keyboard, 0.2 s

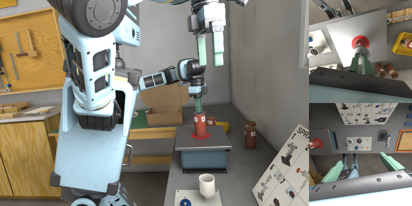R 140 17 503, 0 100 0, 5 0 -100, 110. L 190 260 916, 0 100 0, 57 0 82, 12. Base. Camera 531, -3 21 98, 99 12 0

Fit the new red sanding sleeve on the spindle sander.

L> a1 w1 e6 z10
